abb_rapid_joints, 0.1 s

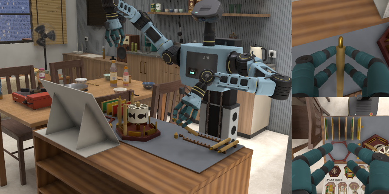R joints 162 43 -145 77 136 -115 -74, 405 -355 419, -17 0 -98, 0 100 0, 24, tips 19 -20 131, 19 20 131, -19 20 131, -19 -20 131. L joints 67 61 -69 121 58 -69 134, 526 179 140, 55 -19 -81, -29 -96 3, 10, tips 19 13 130, 19 -13 131, -19 -13 131, -19 13 131. Torso joints 695. Base. Camera 1582 962 590, -71 -66 -25, -68 73 2
T_ROB_R: MoveAbsJ [162.1,42.7,-145.5,77.0,135.7,-115.1,-73.5], vmax, fine, tool0;
T_ROB_R: g_MoveTo 23.9;
T_ROB_R: Set_thumb [18.6,-20.3,130.6];
T_ROB_R: Set_index [18.6,19.8,131.1];
T_ROB_R: Set_middle [-18.6,20.0,131.1];
T_ROB_R: Set_ring [-18.6,-19.6,130.9];
T_ROB_L: MoveAbsJ [66.9,60.9,-68.8,121.2,58.2,-68.7,134.2], vmax, fine, tool0;
T_ROB_L: g_MoveTo 10.2;
T_ROB_L: Set_thumb [18.6,13.5,130.4];
T_ROB_L: Set_index [18.6,-12.9,130.9];
T_ROB_L: Set_middle [-18.6,-13.2,130.9];
T_ROB_L: Set_ring [-18.6,13.1,131.0];
Set_torso [694.6];
Set_base [0.0,0.0,0.0];

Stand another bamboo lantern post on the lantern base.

T_ROB_R: MoveAbsJ [162.1,42.7,-145.5,76.9,135.7,-115.1,-73.5], vmax, fine, tool0;
T_ROB_R: Set_middle [-18.6,19.6,131.0];
T_ROB_R: Set_ring [-18.6,-19.0,130.8];
T_ROB_L: MoveAbsJ [66.4,59.9,-69.7,121.4,51.3,-57.9,133.8], vmax, fine, tool0;
T_ROB_L: g_MoveTo 0.0;
T_ROB_L: Set_thumb [18.6,1.9,125.7];
T_ROB_L: Set_index [18.6,5.6,122.7];
T_ROB_L: Set_middle [-18.6,5.4,122.0];
T_ROB_L: Set_ring [-18.6,-6.6,122.1];
Set_base [-0.2,-0.1,0.0];
